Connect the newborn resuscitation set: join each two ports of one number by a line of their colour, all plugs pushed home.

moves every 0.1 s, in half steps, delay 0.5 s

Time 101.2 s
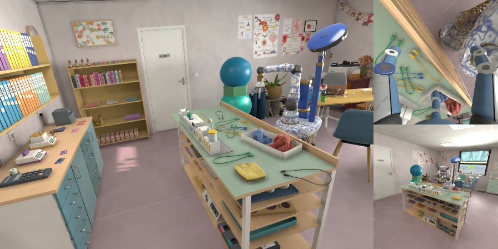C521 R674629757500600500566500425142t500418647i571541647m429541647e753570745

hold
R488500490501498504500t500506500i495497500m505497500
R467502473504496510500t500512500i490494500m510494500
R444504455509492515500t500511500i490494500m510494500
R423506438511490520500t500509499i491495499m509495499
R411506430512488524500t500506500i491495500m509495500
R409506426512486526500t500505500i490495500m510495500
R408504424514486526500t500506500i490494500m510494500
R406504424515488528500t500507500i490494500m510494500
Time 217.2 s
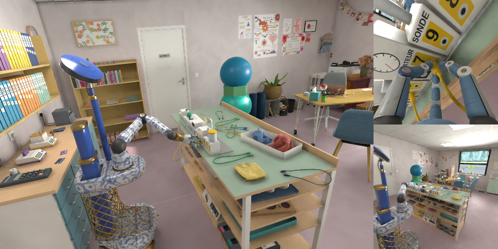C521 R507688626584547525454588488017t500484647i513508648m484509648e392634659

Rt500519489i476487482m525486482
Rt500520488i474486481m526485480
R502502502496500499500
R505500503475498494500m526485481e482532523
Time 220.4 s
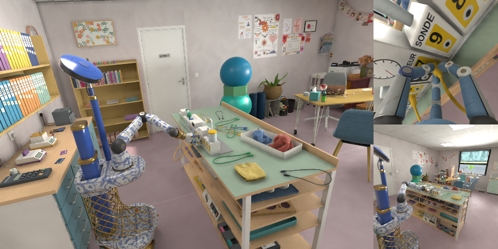C521 R510688627580554526448584488011t500489644i511507646m486510646e394630656

R508504513435500472500
R508504511442498469500e450574565
R511504506480500487500
R513502504517500507500
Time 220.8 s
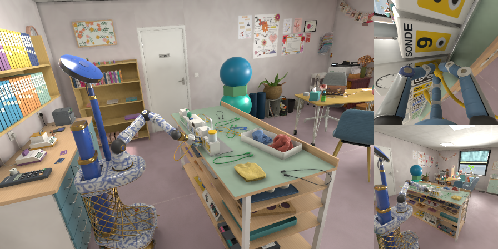C521 R510687627573553543438578509012t500491644i511509646m486511646e403623646

R512502502522500511500
hold
hold
hold
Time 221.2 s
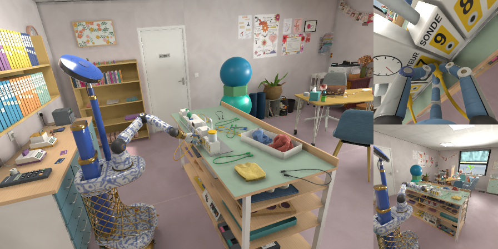C521 R510687627581554522451584476011t500491644i510510646m485510646e393632658

R507502503t500514492i479486486m523485486
R500502500t500503498i494496497m506496497
R500502500t500499500i500501500m500501500
R500502500i501501500m499501500
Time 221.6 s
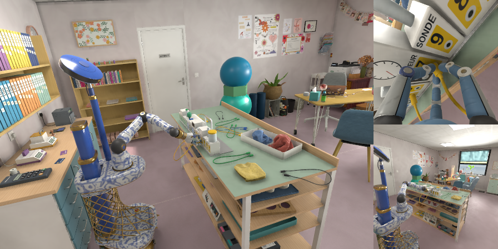C521 R510687627579555527448584484011t500491644i510509646m485511646e395629655

R498502498t500499500i501501500m499501500
R493498497t500499499i501501499m499501499
R485492494t500493500i506503500m495503499
R479488493t500490501i506502500m495502499
R485490494i506501501m496501500
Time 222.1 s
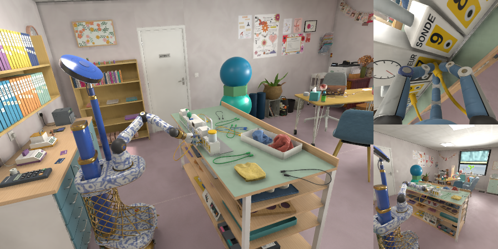C521 R510687627579555527448584484015t500489645i512510646m483511647e395629655

Rt500496502m500499501
R500500500t500498501
Rm502498500
hold
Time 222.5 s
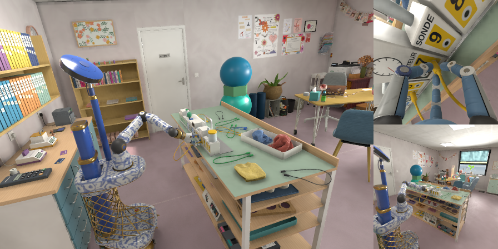C521 R508687627579555527448584484020t500486644i514511646m481512646e394628655

R500492500e500494502
R500480500e500482502
R500468500e500468500
R500456500e500458498
R500446500e498450498
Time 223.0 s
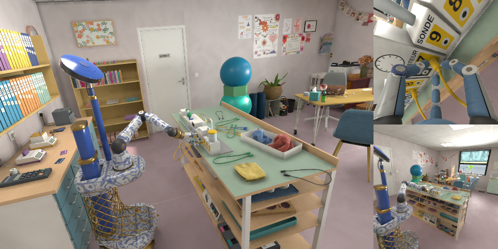C521 R506686626579555527448584484031t500477646i520512647m479513647e393627655

R500448500e498452498
R500456500e500458500
R500460500e500460500
R500460498e500460500
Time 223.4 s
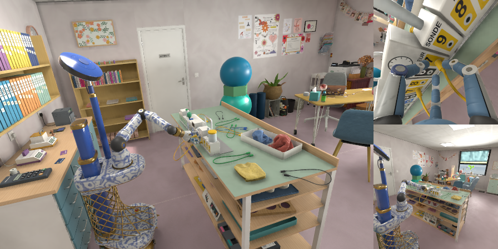C521 R506680626579555527448584484031t500477646i520512647m480512647e393623655

R500460498e500460500
R500462500e500462500
R500464500e500464500
R500464500e500464500
